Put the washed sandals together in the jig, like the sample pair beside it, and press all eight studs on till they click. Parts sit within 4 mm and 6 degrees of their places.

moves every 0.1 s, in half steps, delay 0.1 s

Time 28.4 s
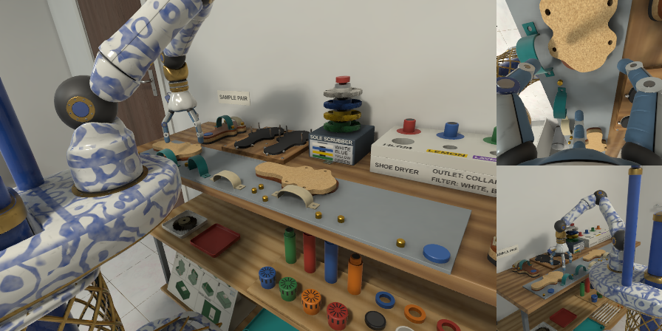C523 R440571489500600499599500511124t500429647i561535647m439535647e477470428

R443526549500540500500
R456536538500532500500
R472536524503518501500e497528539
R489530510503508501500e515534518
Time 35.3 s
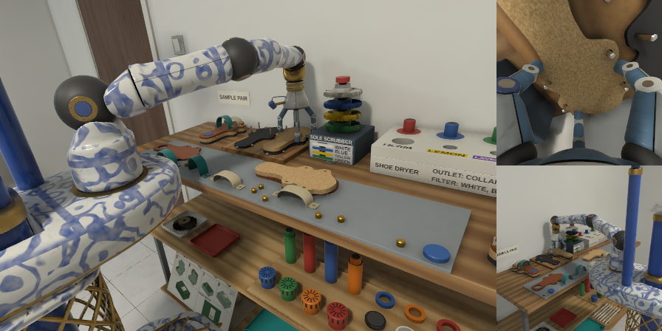C523 R536583501500600498514502599112t500435647i556531647m445530647e493511433

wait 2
Rt500506501i493495501m508496501
Rt500501500i500500501m500500501
Rt500499500i501501500m499500500
Rt500499500i501501500m499501500
R500500500t500498500i502501500m499501500
Rt500498500i502501500m498501500
Rt500496500i504503500m496503500
Rt500497500i502502500m496503500
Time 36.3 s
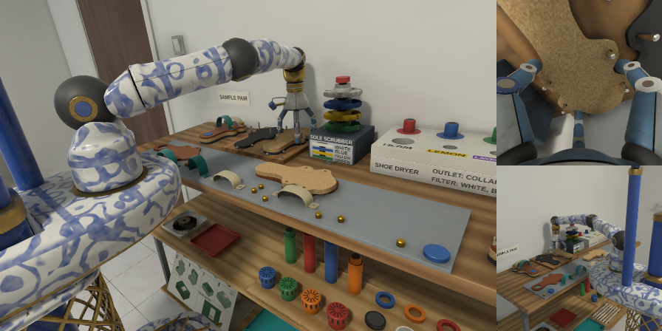C523 R536583501500600499514502599120t500430647i559533648m441532647e493512433

Rt500499500i501502499
Rm499502499
Ri501501499
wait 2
R499484498
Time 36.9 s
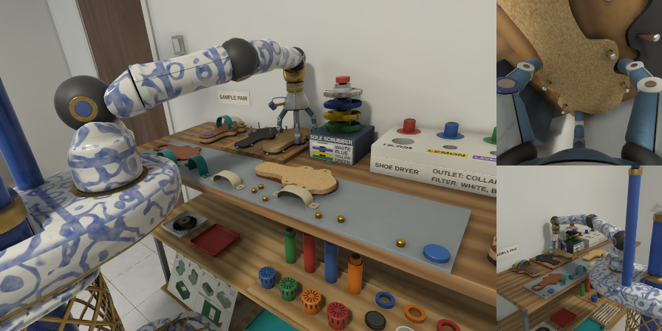C523 R536583501500600498514502599125t500429647i561535647m439535647e493512433

R494468496
R479458482500504500500
R461456467500508500500
R442464448501510502500
